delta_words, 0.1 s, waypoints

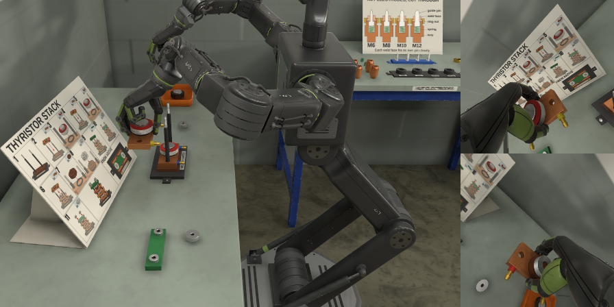R -209 530 1490, 0 100 9, -100 0 -6, 47, tips 16 16 124, 23 79 125, 5 78 125, -10 43 56, -22 42 51. L -210 541 1021, 0 99 -12, 100 0 -1, 47, tips 16 -17 125, 24 -80 125, 6 -80 125, -10 -42 56, -22 -41 51. Base. Camera 755, 1 51 86, 100 -2 0

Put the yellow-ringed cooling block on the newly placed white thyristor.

R up 2 tipaway 0 close 14t503543484i498476494m501479493r500500500l501500500 L right 19 up 14 away 101 tipaway 0 close 15t504457484i498523495m500523493r500500500l501501501 B500500500
